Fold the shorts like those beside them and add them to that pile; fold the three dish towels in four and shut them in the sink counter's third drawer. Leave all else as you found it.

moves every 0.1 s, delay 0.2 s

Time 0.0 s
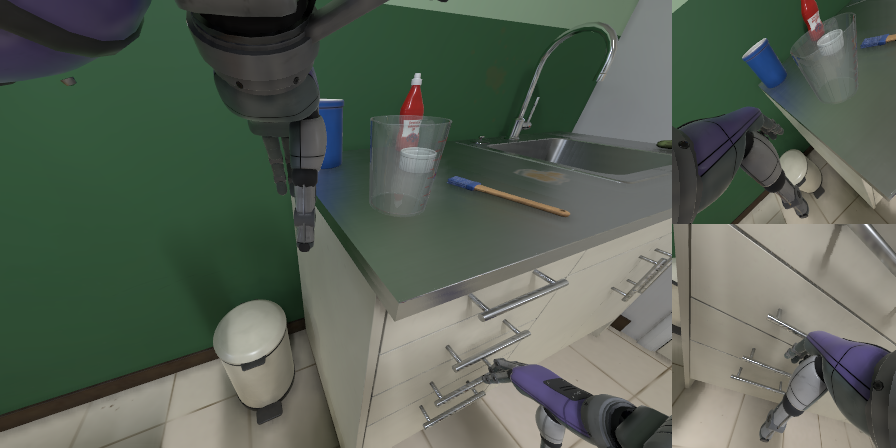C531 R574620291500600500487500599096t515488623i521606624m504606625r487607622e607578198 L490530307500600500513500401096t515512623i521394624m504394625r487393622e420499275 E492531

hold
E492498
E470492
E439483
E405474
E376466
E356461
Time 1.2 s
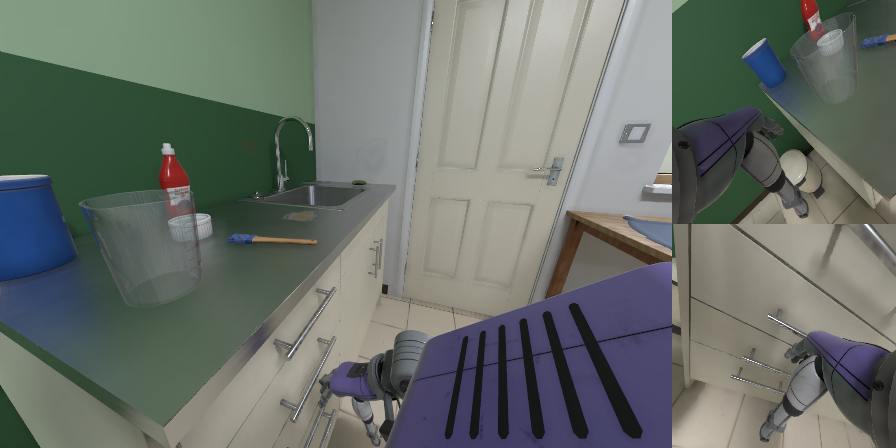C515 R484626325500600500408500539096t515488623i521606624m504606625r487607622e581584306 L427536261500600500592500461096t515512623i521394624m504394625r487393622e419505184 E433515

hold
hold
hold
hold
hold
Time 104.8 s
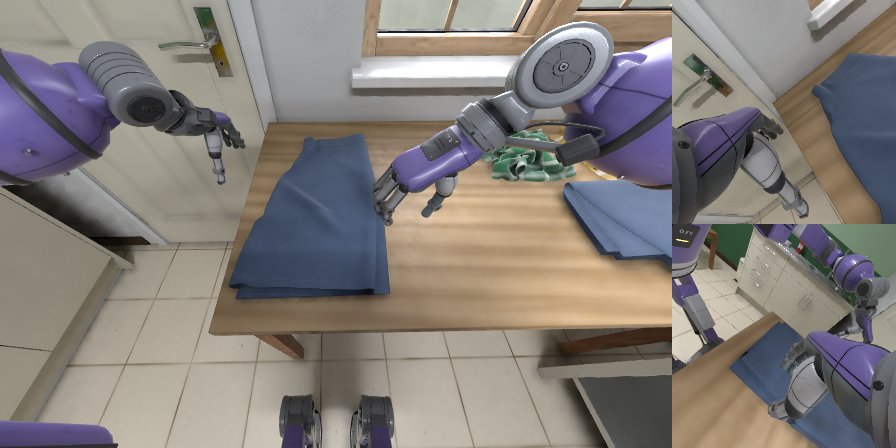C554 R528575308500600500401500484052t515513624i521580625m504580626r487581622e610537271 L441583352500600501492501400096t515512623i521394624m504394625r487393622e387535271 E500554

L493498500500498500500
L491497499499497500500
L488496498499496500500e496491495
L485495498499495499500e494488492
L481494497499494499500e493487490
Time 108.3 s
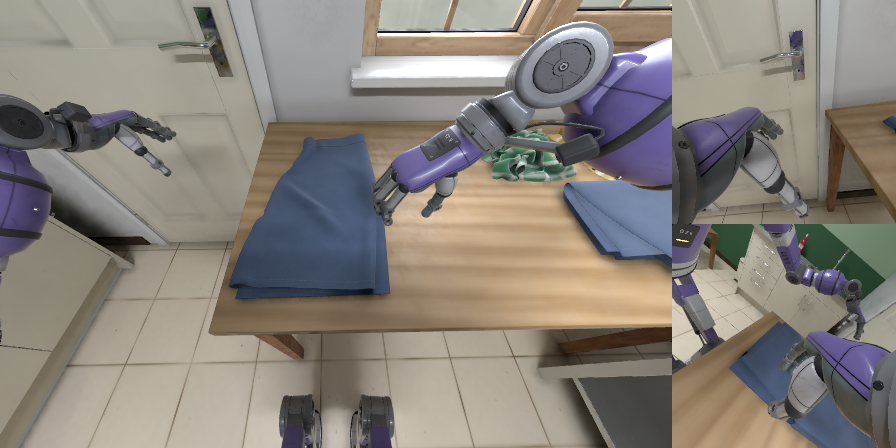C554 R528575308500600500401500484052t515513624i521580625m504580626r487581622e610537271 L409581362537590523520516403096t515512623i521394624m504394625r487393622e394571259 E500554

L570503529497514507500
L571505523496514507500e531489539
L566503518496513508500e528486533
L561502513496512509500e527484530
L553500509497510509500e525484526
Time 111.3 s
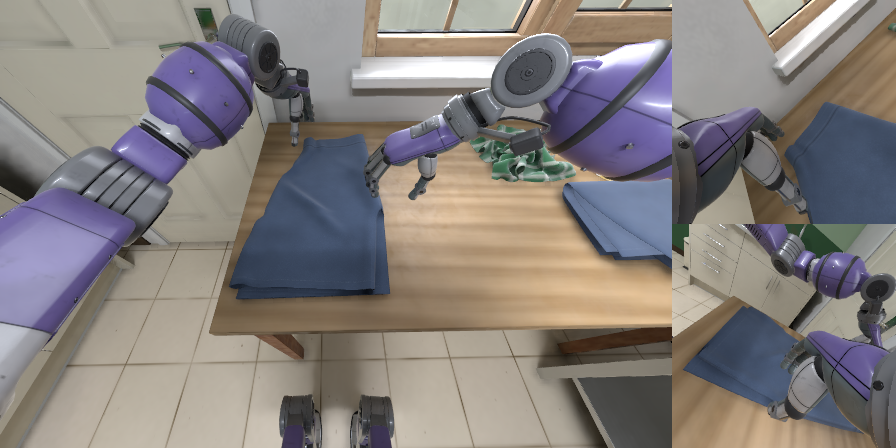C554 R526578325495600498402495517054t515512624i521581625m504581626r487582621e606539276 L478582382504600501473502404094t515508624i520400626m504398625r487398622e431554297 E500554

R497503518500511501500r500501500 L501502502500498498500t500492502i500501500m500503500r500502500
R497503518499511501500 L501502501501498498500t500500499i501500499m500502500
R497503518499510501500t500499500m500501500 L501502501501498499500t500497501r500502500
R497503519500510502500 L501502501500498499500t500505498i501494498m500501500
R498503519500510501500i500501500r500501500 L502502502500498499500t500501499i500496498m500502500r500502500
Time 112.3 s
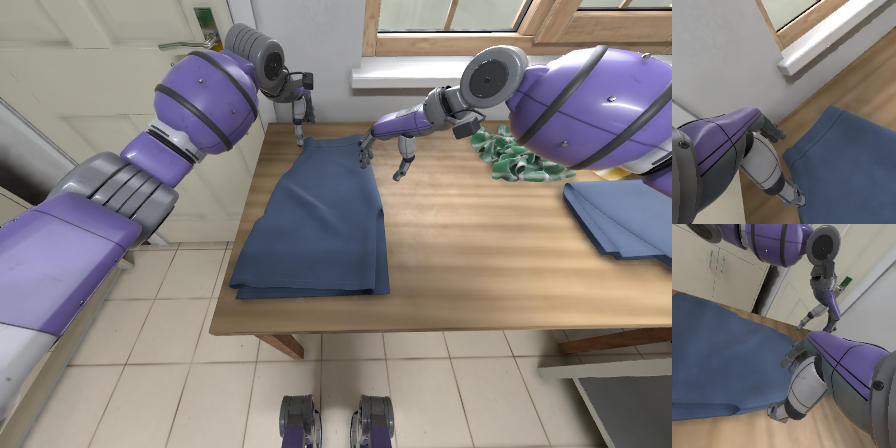C554 R522581346490600499417492555057t515511624i521583625m504583625r487584621e600539282 L480584384508600503481504402084t515503624i521405627m504403625r488403622e432555297 E500554

R498503519499511502500r500501500 Lt500490501i500497499m500503500r500502500
R497504518500511501500 L501502501500498499500t499499500i500497498m500501500
R497503518500510501500t500499500m500501500 L501502501501498499500t499501500i500501499m500502500r500502500
R497503518500510501500 L501503502501498499500t500501500i500498499
R497503519500511501500i500501500r500501500 L500502502500498499500t500492500i500495499m500503500
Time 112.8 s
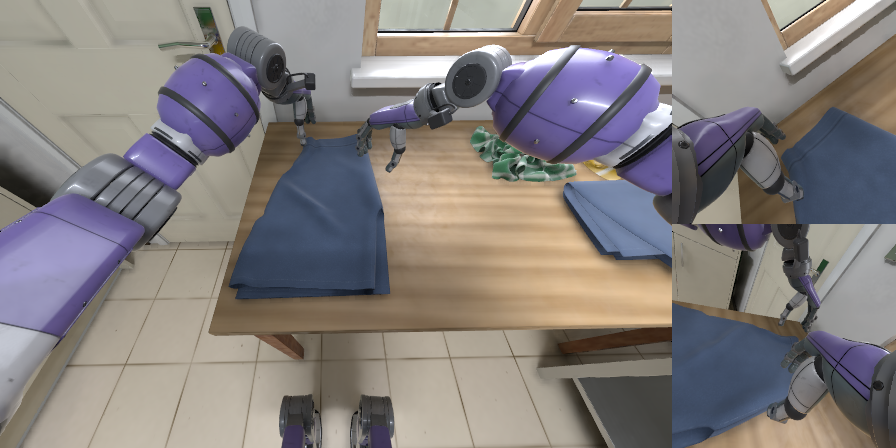C554 R520583356487599499429491569059t515510624i521584625m504584625r487584621e596540286 L480585384511599504485506401078t515500625i520407628m504406625r488405622e433556297 E500554

R497503519500511501500 L501502501500498498500t500500499i501491498m500501500r500501500
R497503519500511501500 L501502501500498498500t500501499i501497498m500502500r500502500
R497503518499510501500e489497508 L501502501500498499500i500505499
R497502518499510501500t500499500i500501500m500501500 L502501502501498499500t500499500i500508499m500502500r500502500
R497502519500511501500 L502502501501498499500t500492501i500499500m500502500
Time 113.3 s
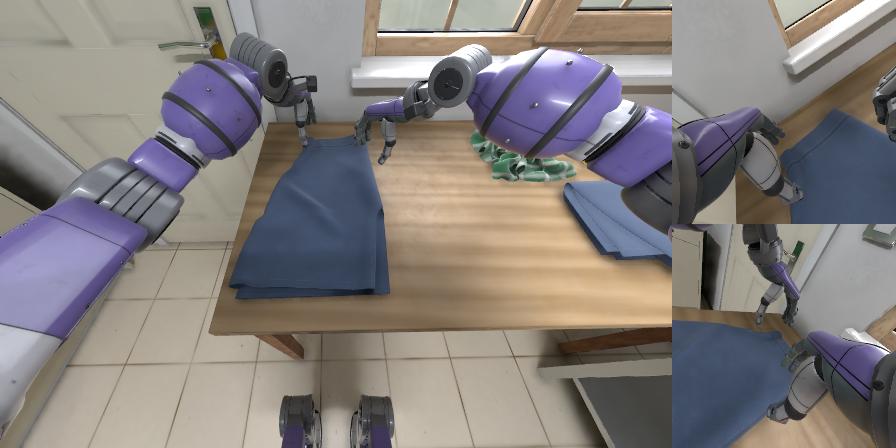C554 R519585366485599500443491582060t515509624i521585625m504584625r487585621e590541290 L481586385513599505488506401076t515498624i521406626m504408625r488408622e433557296 E500554

R496503519500511501500r500501500 L501502501500498499500t500498500i500499500r500502500
R497503518500510501500 L501501501500498499500m499500500
R497503518500510502500t500499500m500501500 L501501502500498498500t500497500i500505500m500501500r500502500
R497503519500511502500 L502502501501498498500t500501500i500500499
R497503519500511501500i500501500r500501500 L502502501501498499500t500499500i500503500m500503500r500502500
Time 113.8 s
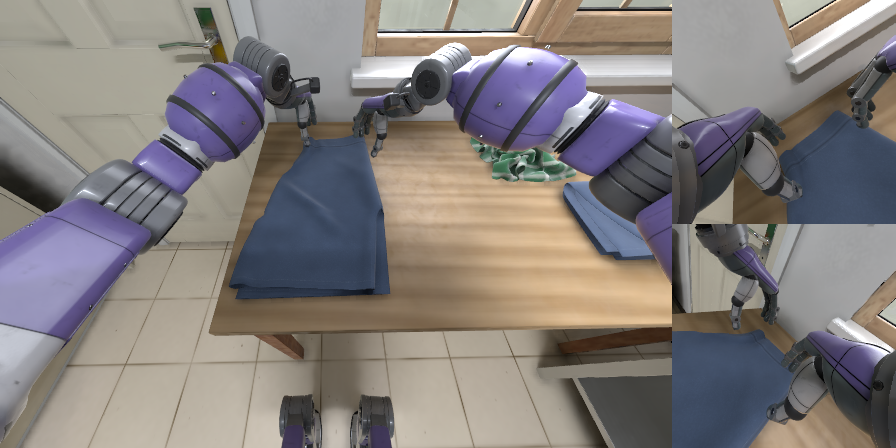C554 R517586375483599502459491591062t515509624i521585625m504585625r487586621e583541294 L482586386515599506492507401071t515494624i521407626m504410625r488410622e434558296 E500554

R497503518500510501500 L501502501500498499500t500501500i500504500m500502500
R497503518500510501500t500499500 L501502502500498499500t500496500i500502500m500501500r500502500
R497503519499511501500 L501502502500498499500t501489500i500505500m500502500
R497504518499510501500 L501503502500498499500t500499500i500502500m500501500
R496509514500506500500 L502509503t500503500i500502500
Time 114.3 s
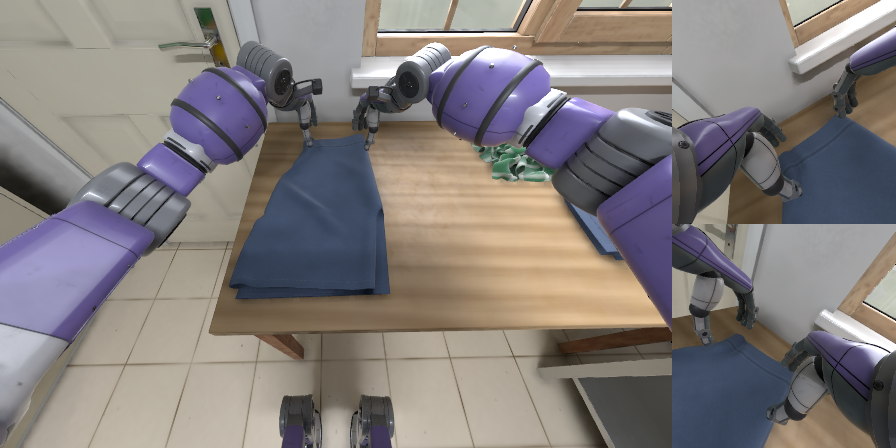C554 R515587385482598504477492597064t515508624i521586625m504586625r487587621e574541298 L482587387517598507496508400063t515490624i521411626m504412625r488412622e435558296 E500554

R496515510 L504515505
R496518509 L505518507
R496517508 L505516507
R497513505 L502513504501500500500
R499510502 L501510501
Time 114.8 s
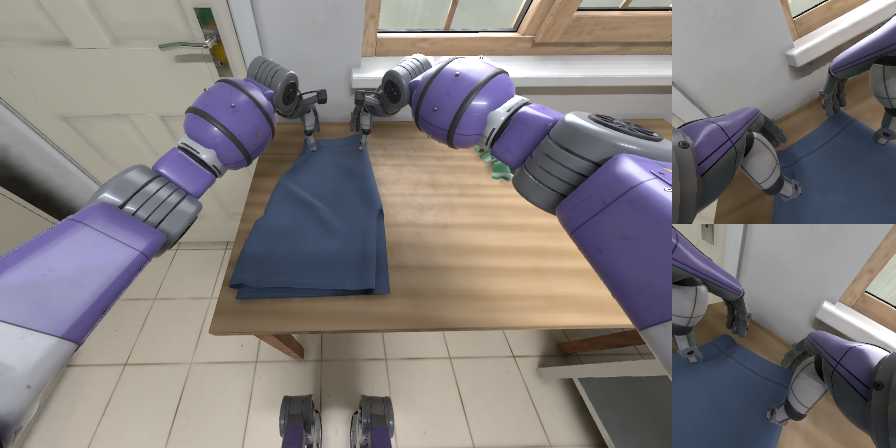C554 R513595391482598505482492598064t515507624i521586625m504586625r487587621e565545300 L484594389517598507497507400064t515492624i521413626m504413625r488412622e439560296 E500554

R500508500e499501500 L500508500
R500508500 L500508500
hold
R500502500 L500502500
hold
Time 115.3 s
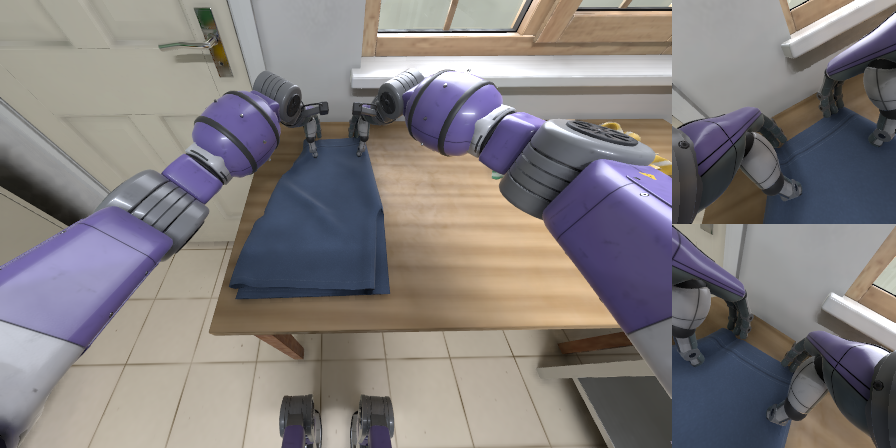C554 R513599391482598505482492598064t515507624i521586625m504586625r487587621e564546300 L484599390518598507497508400064t515492624i521413626m504413625r488412622e440561296 E500554

hold
R500501500 L500502500
R500503500 L500503500
R500504500 L500504500
R500504500 L500503500
R500504500 L500503500
R500503500 L500503500
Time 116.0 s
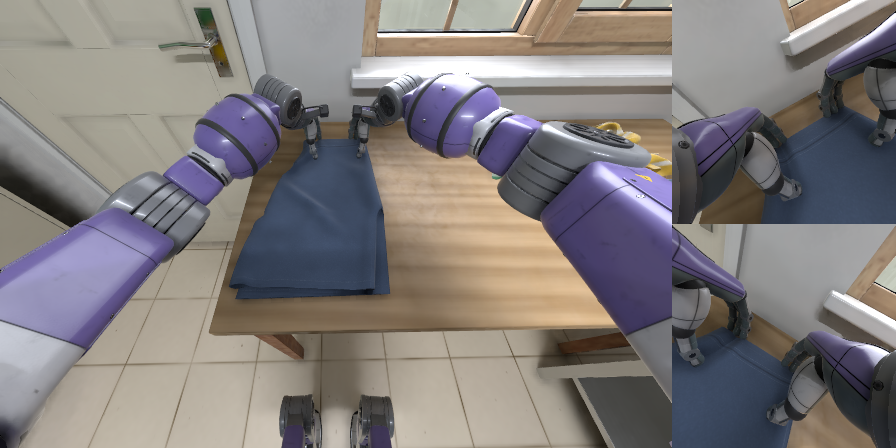C554 R513600391482598505482492598064t515507624i521586625m504586625r487587621e563547300 L485600390518598507497508400064t515492624i521413626m504413625r488412622e440562296 E500554

R500502500t501500500 L500503500
R500502500
hold
Rt501499501 Lt500501500
hold
R500503500
Rt501501500i500498500m500499500r500498500 L500503500t500499500i500502500m500502500r500502500
R500504499t501505500i500496500m500498500r500494500 Lt500494500i500503500r500506500
R500504498t501514499i500491500m500495499 L500503499t501485499i500507499m500504499
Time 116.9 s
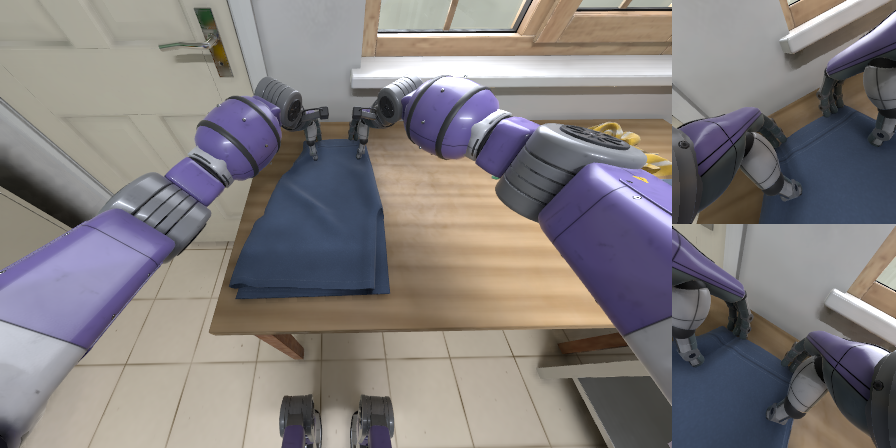C554 R513601391482598505482492598064t515508625i521586625m504586625r487587621e563547300 L484601390518598507497508400064t515493624i521413626m504413625r488413622e440562296 E500554

R500504498t502525497i499486499m500492499r500495500 L500503498t501474497i500513499m500507499r500505500
R500504498t502530494i499483498m500490498r500495500 L499503498t502470494i500516498m500510498r500505500
R501503499t501521495i500487498m500490499r500491500 L499503498t501480496i500513499m500510499r500508500
R501502499t500509498i500493499m500492500r500491500 Lt500493498i500507499m500508499r500508500
R501501497t499496501i500501500m500497500r500495500 L500501498t499505502i500500501m500503501r500505500
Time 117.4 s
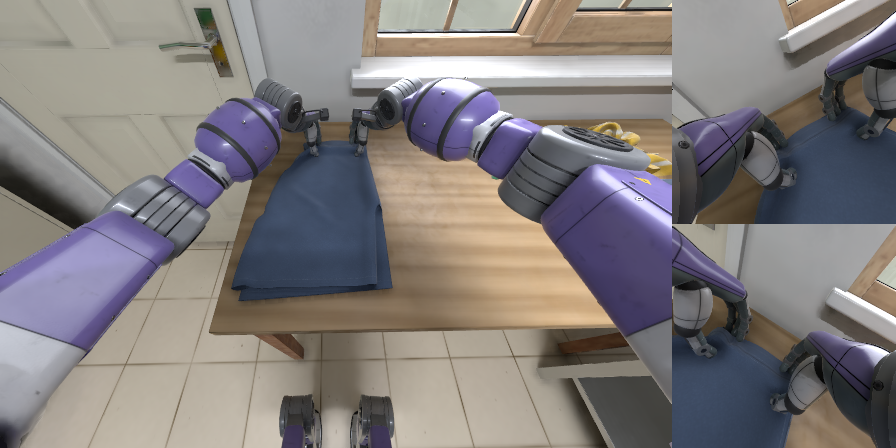C554 R513601390482598505482492598026t517533622i520569624m504577624r487579621e564547300 L484601389518598507497508400025t517466621i521429624m504422624r488420622e439563295 E500554

R501501497t498489503i500506501m500500501r500499500 L500501497t499513503i500495501m500500501r500501500
R502502498t498483503i500510502m500504501r500503500 L500501497t499518503i500492501m500497501r500497500
R501502498i500507502m500502501r500502500 L500501498t499514503i500495501m500500501r500499500
R501502497t499489502 L500501498t499511502i500496501
R501502497t499495501i500498500m500498500r500498500 L500502497t499505501i500501500r500503500
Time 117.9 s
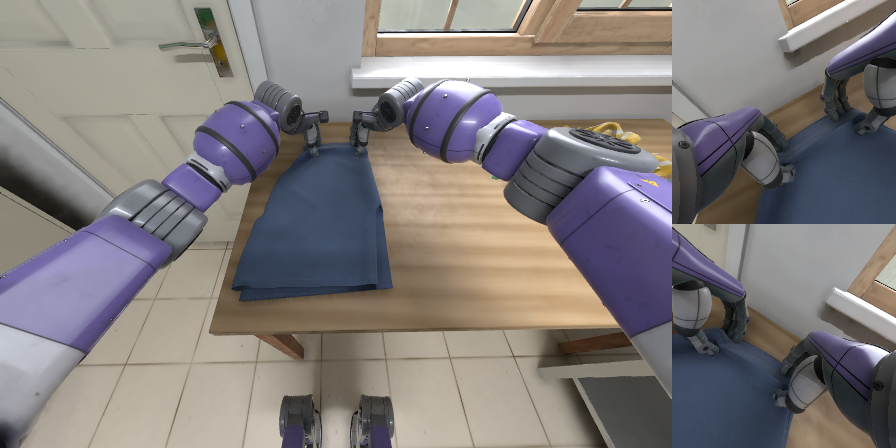C554 R514601389482598506482491598036t516524623i521574625m504575625r487576622e566548299 L484601388517598508497509400036t516476623i521426625m504424625r488424622e438564294 E500554

R501503497t499498501m500500501 Lt499498500r500507500
R501503497t500505500i500495499m500499500r500494500 L500503498t500492499i500505499m500501499
R501503497t500513497i500492498m500497499r500494500 L500503497t500485497i500509499m500504499
R501503498t501521494i500488497m500493498 Lt501477493i500513497m500506498
R501503498t502524492i500486497m500491498r500496500 L500502498t502476491i499514496m500508498r500502500
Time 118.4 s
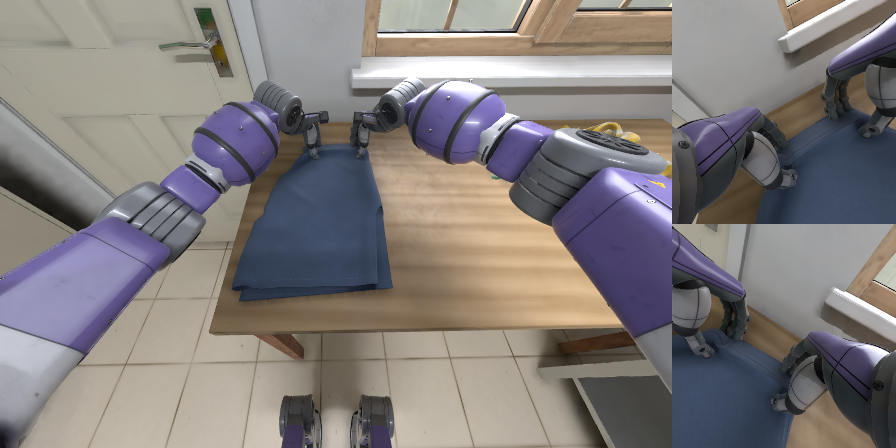C554 R514601388482598505482491598033t516525624i521571625m504574625r487572622e568548299 L485601387518598508497508400031t516474624i521428625m504426625r488430622e437565294 E500554

R501502498t502518493i500489497m500492498r500496500 L500501498t502482494i499512497m500508499r500504500
R501502497t501512496i500491498m500493499r500495500 L499501497t501491497m500506499
R501502497m500495499r500495500 L499501498t501492497i500509498m500505499r500504500
Ri499491498r500495500 L499501498t500492497m500505499r500504499
R501502498t501510496i499489497m500495499r500495500 L500501498t501491497i500510497m500505499r500504499
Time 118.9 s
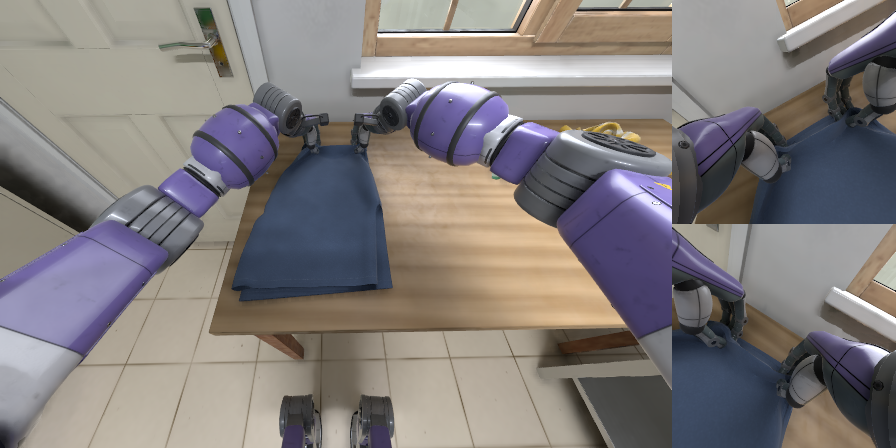C554 R514601386482598506482491598004t517544619i521561624m504565623r487566622e569548298 L485601385518598508497508400004t517455619i520438624m504435623r488434622e436566293 E500554

R502502497r500495499 L500502498m500505499
R502503497t501512495i500488496m500495499 L500502497t501489496i500512497m500505499r500503500
R502503497t501514495i500487496m500494499r500496499 Lt501487495i499513496m500506499
L499502498t501487494i499514496r500502500
Rr500496500 Lm500506498r500503500
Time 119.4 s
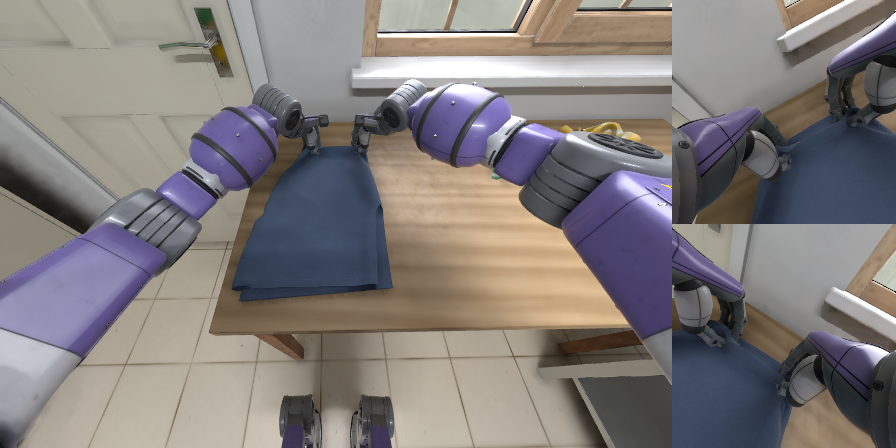C554 R514601385482598506482491598003t517544620i521561624m504563624r487562622e571548298 L485601384518598508497509400002t517455620i521438624m504437624r488438622e435566293 E500554

R501503499t501512495i499488496r500496500 Lt500489495i500513496
Rt500509497i499489497 Lt500491497i500512497m500505499
Rt500510496i499488496 Lt501487494i500514495m501506498
Rt500511496r500497499 Li499514495m501507498r500502500
Rt501517492i499485494m501493498r500497499 Lt501484492i499516494m500508497
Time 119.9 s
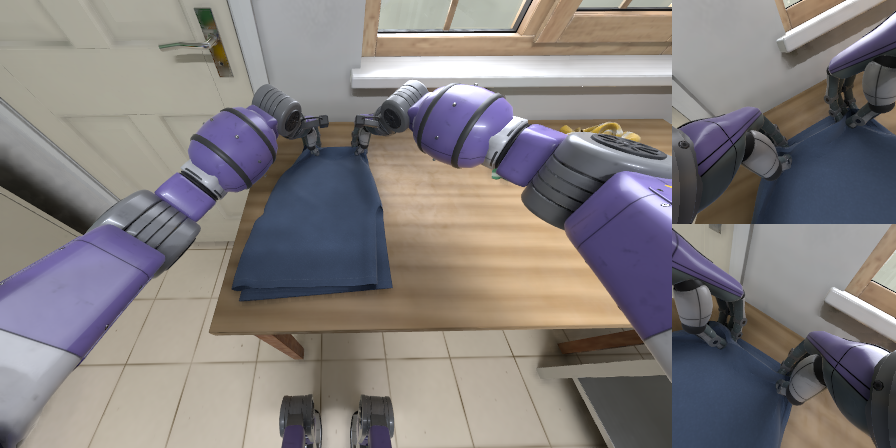C554 R514601385482598506482491598003t517544621i521561625m504562624r487560622e571548298 L485601384518598508497509400002t518455621i521438625m505438624r488441622e435567292 E500554

Rt501518492i499484494 L499502499t501483492
Rt502518491 Le497498501
R501503499m500493497r500497500
Rt501519491i499483494m500492497 Li499517494
Lr500501500
Rr500497499
Rt502519491i499482493
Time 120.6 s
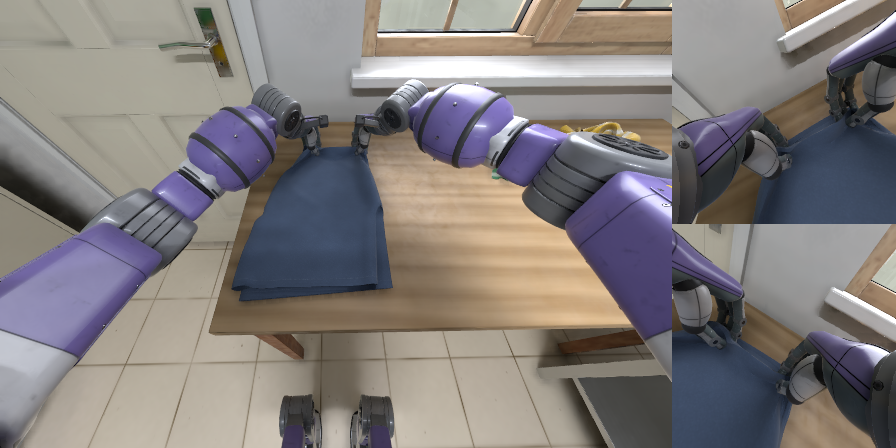C554 R514601385482598506482491598002t517544621i520561625m504561625r487558622e571548298 L485601384518598508497509400001t518455621i522438625m504439625r488443622e434566293 E500554

Rr501497499 Lt500483492
Lr500501499
hold
Rr500497499
hold
Lm501508498r500501500
hold
R501503499 L500502500
R501498498 L500497498t500482492i498518494m500508497
R502493497 L500492497t500482491r500501500
R501489497 L500488497i498518493
R501487497m500492497e506491500 L500486498t501481491i499519493m500508497r500502500
R501486497t502520491e506490500 L500486497
R501487497 L500487497
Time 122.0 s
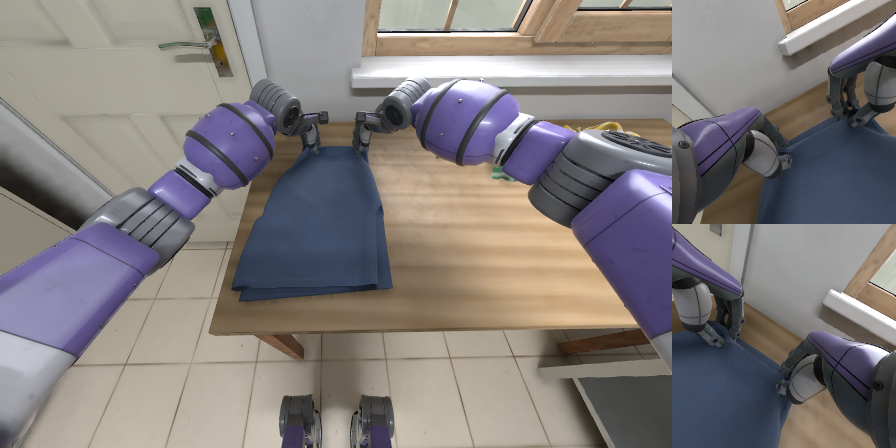C554 R514597383482598505482491598002t516544621i520561625m504560625r487556622e574545297 L485597382518598508497508400000t517455621i521438626m504441625r488444622e433565293 E500554

R500486497t502520490 L500487497t501480490
R500486497i500481493r500498500 L500487497i498520493r500501500
R501487497t502520490 L500486497
R501488497 L500487498
R500492498t501521490m501492497 Lt501479490i499520492m501508497
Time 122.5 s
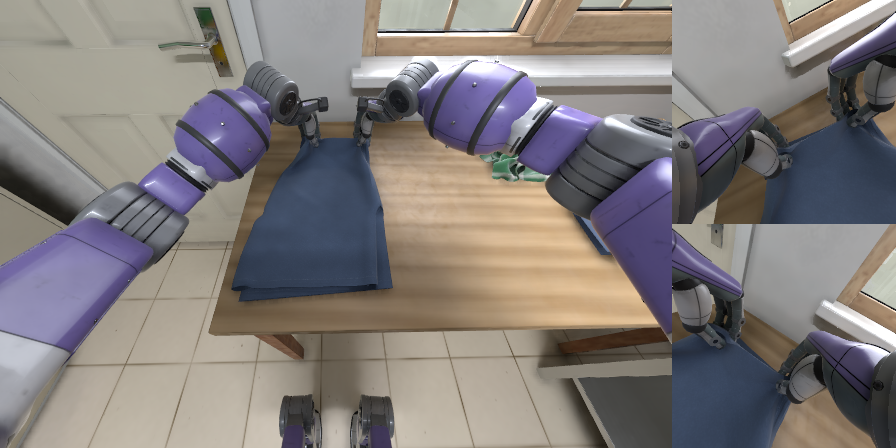C554 R515591382482598505482491598001t517544622i521561626m503559625r487555622e576542297 L485591381518598508497508400000t518455622i521438626m503441625r488446622e432563293 E500554

L500498499
hold
Ri498481493r500499500 L500500500r500501500
hold
R500501500t501522489m501492496 L500501501
R500507502i498481492r500499500 L500506502
R500512504 L499512503
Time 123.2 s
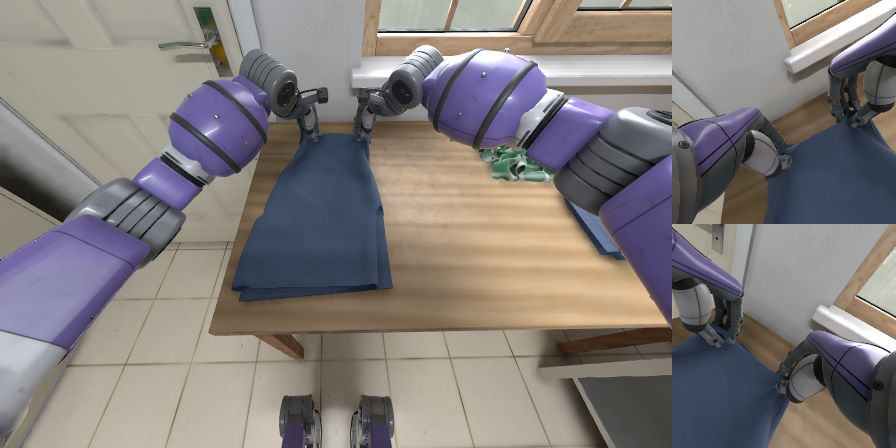C554 R515588381482598505482492598001t517544622i522560626m504559625r487554622e576541297 L485588380518598507497508400000t517455622i520438626m504442625r488447622e432562294 E500554

R500515504 L499515504
R499514504 L499515504
R500515504 L499515504
R500515504 L499515504
R500512503 L500512503
